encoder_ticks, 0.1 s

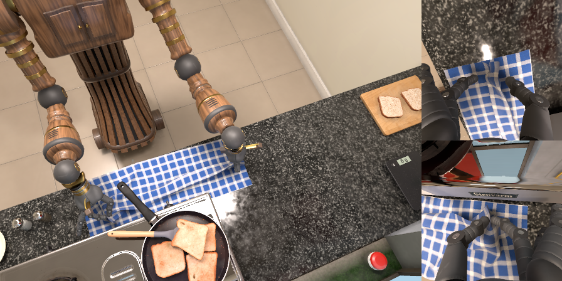R joints 23 -6 86 4 -76 82, 698 -150 66, 54 17 -82, 17 -98 -9, 1, tips 0 -13 145, 23 100 131, 0 5 147, -23 96 135. L joints 40 11 64 -3 -100 153, 669 381 66, 5 20 -98, 94 -35 -2, 50, tips 0 35 145, 23 -103 129, 0 -33 146, -23 -103 129. Torso joints 828. Camera 976 58 1257, -32 20 -93, 37 93 7
2309,1975,3031,2091,1184,2986,1,0,-13,145,23,100,131,0,5,147,-23,96,135,2499,2168,2781,2015,909,3784,50,0,35,145,23,-103,129,0,-33,146,-23,-103,129,828

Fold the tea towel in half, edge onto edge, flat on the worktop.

2310,1974,3029,2091,1185,2984,0,0,-12,145,23,100,131,0,4,146,-23,101,130,2500,2168,2778,2015,910,3786,50,0,36,145,23,-103,129,0,-33,146,-23,-103,129,828
